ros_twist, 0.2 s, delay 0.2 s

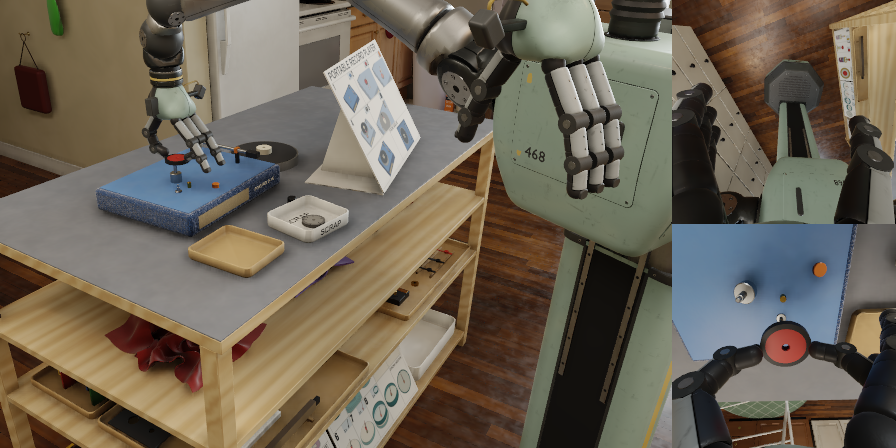R 444 -658 128, -1 3 -100, -48 88 3, 40, tips 0 -28 129, 23 91 138, 0 30 131, -23 91 138. L 394 115 379, 0 0 -100, 0 -100 0, 126, tips 0 76 145, 23 -74 147, 0 -74 147, -23 -74 147. Camera 860 457 573, -53 -72 -45, -82 58 3

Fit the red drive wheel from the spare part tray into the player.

right_twist: {linear: {x: 0.005, y: -0.003, z: -0.102}, angular: {x: 0.02, y: 0.04, z: 0.01}}
right_gripper: {position: 0.026}
right_thumb: {thumb_x: 0.000, thumb_y: 0.000, thumb_z: 0.000}
right_index: {index_x: 0.000, index_y: 0.000, index_z: 0.000}
right_middle: {middle_x: 0.000, middle_y: 0.000, middle_z: 0.000}
right_ring: {ring_x: 0.000, ring_y: 0.000, ring_z: 0.000}
left_twist: {linear: {x: 0.001, y: -0.002, z: 0.000}, angular: {x: 0.00, y: 0.00, z: 0.00}}
left_gripper: {position: 0.126}
left_thumb: {thumb_x: 0.000, thumb_y: 0.000, thumb_z: 0.000}
left_index: {index_x: 0.000, index_y: 0.000, index_z: 0.000}
left_middle: {middle_x: 0.000, middle_y: 0.000, middle_z: 0.000}
left_ring: {ring_x: 0.000, ring_y: 0.000, ring_z: 0.000}
